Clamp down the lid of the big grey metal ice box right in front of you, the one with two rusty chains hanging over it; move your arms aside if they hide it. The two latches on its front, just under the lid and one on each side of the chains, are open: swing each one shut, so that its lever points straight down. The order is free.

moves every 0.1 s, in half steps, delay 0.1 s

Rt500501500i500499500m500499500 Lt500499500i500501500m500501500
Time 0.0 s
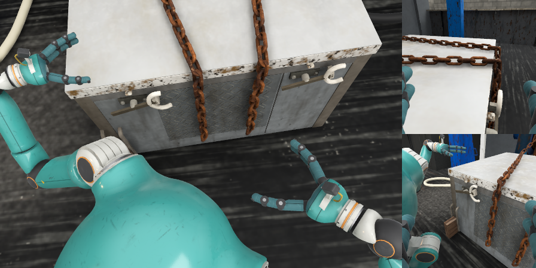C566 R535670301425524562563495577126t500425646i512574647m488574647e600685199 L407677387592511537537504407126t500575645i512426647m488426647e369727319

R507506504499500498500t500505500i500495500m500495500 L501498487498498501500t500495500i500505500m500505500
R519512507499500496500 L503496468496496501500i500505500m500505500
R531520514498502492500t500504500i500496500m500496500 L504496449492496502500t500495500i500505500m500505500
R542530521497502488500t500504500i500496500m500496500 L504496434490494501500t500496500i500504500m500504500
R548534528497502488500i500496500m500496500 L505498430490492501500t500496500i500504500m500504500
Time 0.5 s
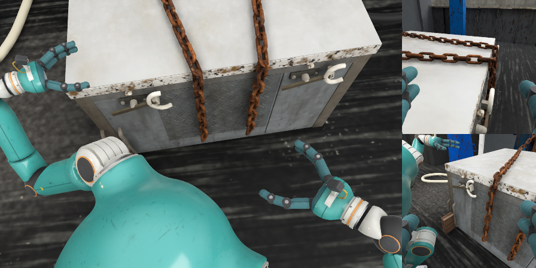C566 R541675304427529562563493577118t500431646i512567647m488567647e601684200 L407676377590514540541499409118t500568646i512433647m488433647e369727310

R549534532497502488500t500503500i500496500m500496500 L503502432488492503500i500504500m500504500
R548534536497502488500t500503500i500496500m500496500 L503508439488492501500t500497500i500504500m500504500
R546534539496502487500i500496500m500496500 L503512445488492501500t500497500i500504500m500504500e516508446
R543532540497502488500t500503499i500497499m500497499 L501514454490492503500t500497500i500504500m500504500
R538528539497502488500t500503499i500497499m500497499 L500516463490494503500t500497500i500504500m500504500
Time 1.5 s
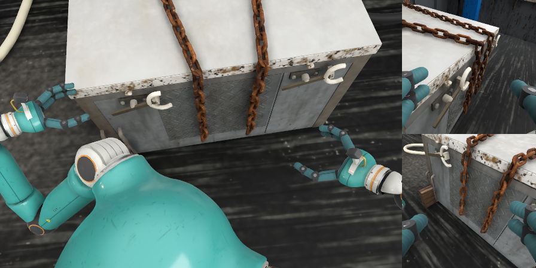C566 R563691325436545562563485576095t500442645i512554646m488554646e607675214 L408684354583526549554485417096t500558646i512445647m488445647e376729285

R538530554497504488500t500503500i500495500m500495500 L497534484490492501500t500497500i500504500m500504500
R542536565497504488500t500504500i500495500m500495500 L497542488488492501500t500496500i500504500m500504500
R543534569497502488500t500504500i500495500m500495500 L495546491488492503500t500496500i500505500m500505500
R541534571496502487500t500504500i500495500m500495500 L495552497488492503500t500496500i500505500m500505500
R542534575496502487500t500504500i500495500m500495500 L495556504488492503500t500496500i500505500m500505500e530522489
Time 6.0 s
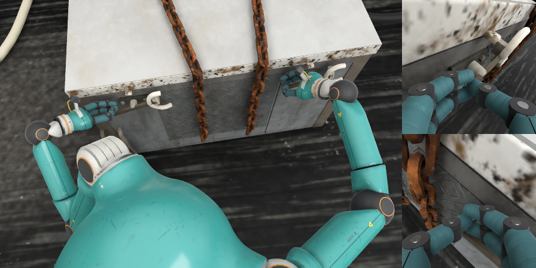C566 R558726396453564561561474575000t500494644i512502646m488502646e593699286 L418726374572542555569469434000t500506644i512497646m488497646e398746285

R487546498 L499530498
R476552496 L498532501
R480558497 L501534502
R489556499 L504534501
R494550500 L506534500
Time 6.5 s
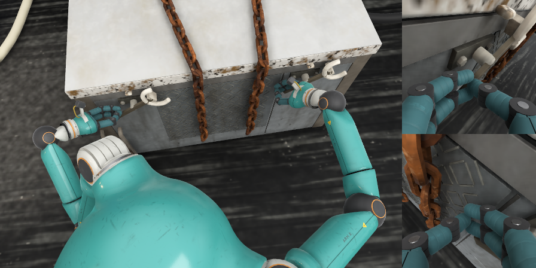C566 R554740395453564561561474575000t500493644i512503646m488502646e591706286 L419735374572542555569469434000t500507644i512497646m488499645e404748283

R499544498 L509534504i500501500
R506540500 L514534504e530512497
R513538501i500499500 L518532503e533512499
R520534503t500501501m500499500 L522532504t500491496i500507497m500505498
R524528504 L524532505t500481489i500515492m500515492
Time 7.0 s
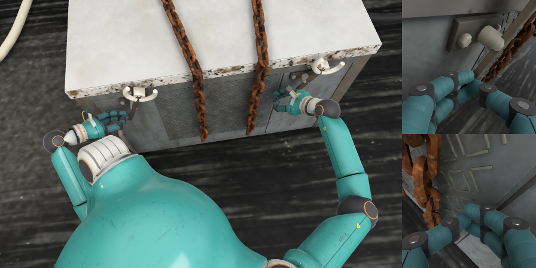C566 R556750396454564561561473575000t500493644i512502646m488502646e589711285 L423744375572542555569469434000t500505643i512498646m488498645e412750282

R526522503 L526530505t500476484i500520488m500520488
R526514503 L526522505m500519489
R526506503i500499499 L524510504t500481489i500517491m500517491
R524502504 L523502502t500485492i500514493m500514493
R524500504 L528502502t500489495i500511495m500511495
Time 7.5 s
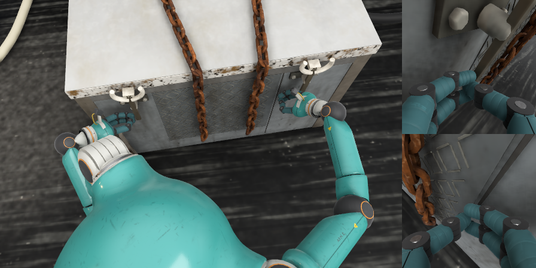C566 R562754396454564561561473575000t500493645i512502646m488501646e588712286 L428748375571542556570469435000t500501642i512499645m488500645e418752281

R524500504 L526500503t500492496i500510496m500509496
R526500505t500501499m500503500 L526500503t500497498i500509497m500507497
R528500504 L528500504t500501501i500506499m500504499
L528500504t500503502i500504499m500503500
hold
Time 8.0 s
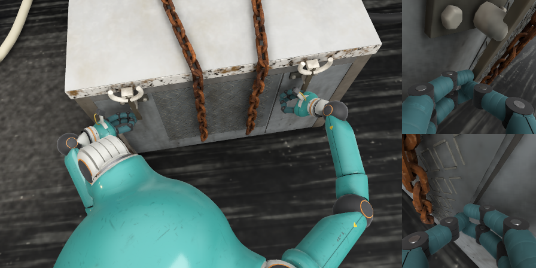C566 R562754397454564561560473575000t500491645i512502646m488497645e588712286 L428748375570543557570469436000t500500641i512497646m488497646e419751280

hold
R500500494 L503500497
R482496480t500502499m500506501 L482498487e487496498
R497474461m500504500 L474484476m500504498e485492490
R526454447 L478468473i500502499m500501498e479488485
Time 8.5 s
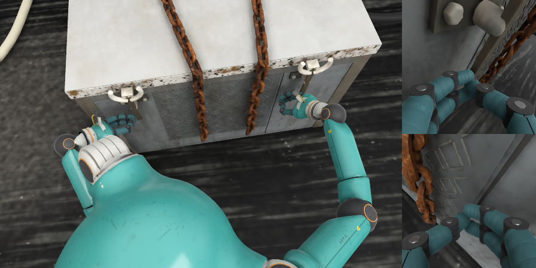C566 R562752392454565561561473574000t500493644i512502646m488502646e591712281 L425747373572542555569469434000t500504643i512498646m488499646e417750279

R540454451t500496500i500504501m500506501e541472453 L485466475t500508502i500493501m500492501e479488485
R535460463t500488501i500514501m500515501 L488470481t500523503i500482502m500478502e484488488
R532462468t500483501i500517501m500519501 L489472482t500532502i500469501m500466501e484490488
R534462467t500497500i500506500m500506500 L488472481t500512501i500489501m500494500e483488486
R546450464t500495500i500508500m500507500 L484464473t500498499i500498499m500500499e480484483
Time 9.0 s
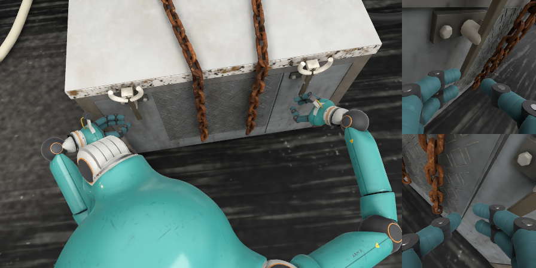C566 R572741381454564561561473575020t500480645i512515647m488518647e600705270 L422738367572542555569469435037t500529646i512475648m488474648e412747275

R558432463t500497500i500506500m500505500 L482452466500500500500t500500499i500497499m500498499e476480480
R560428470t500487500i500515500m500513500 L481448462t500512499i500486499m500485499e477484486
R561428480t500481500i500520500m500519500 L479448462t500521500i500478500m500477500e477482484
R560428491t500476500i500525500m500524500 L479448464t500525500i500474500m500474500e475480486
R556430500t500474500i500527500m500526500 L479450464t500526500i500473500m500472500e476480488
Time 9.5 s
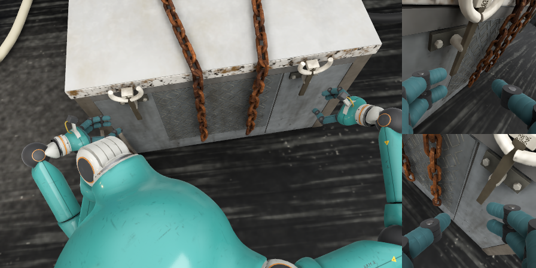C566 R588721374453564561561473575058t500461646i512536647m488537647e605695265 L416724356571543556569469435069t500544646i512458647m488458647e405742270

R546442510t500475500i500528500m500527500 L483458471t500527500i500476500m500477500e479482485
R534456511t500473500i500525500m500523500 L487468477t500521500i500482500m500480500e482482487
R519474509t500480499i500520499m500519499 L494482487t500512500i500486499m500487499
Rt500489500m500513499 Lt500506500i500491499m500491499
Rt500496499 Lt500504499
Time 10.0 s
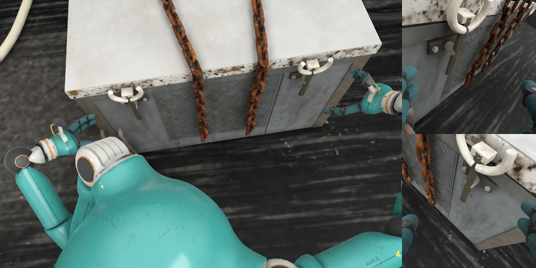C566 R596711376453564561561473575126t500426646i512573647m488572647e605690270 L413717351572543555569469435126t500573646i512428647m488428647e401738268

Rt500499500m500502500 Lt500502500
Lt500501500
hold
hold
hold
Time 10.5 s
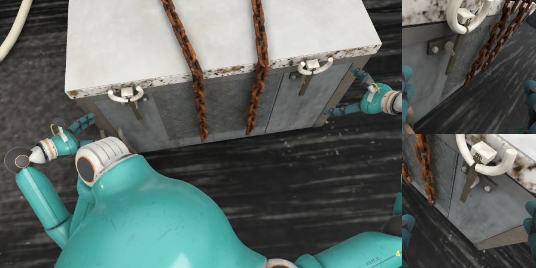C566 R596711376453564561561473575126t500425645i512574646m488574647e605690270 L413717352572542555569469435126t500576646i512426647m488426646e401738268

hold
hold
hold
hold
hold
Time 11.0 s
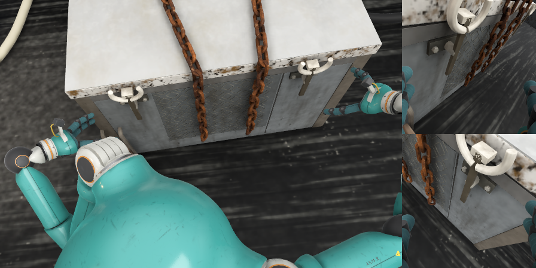C566 R596711376453564561561473575126t500425645i512574646m488574647e605690270 L413717352572542555569469435126t500576646i512426647m488426646e401738268

hold
hold
hold
hold
hold
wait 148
done
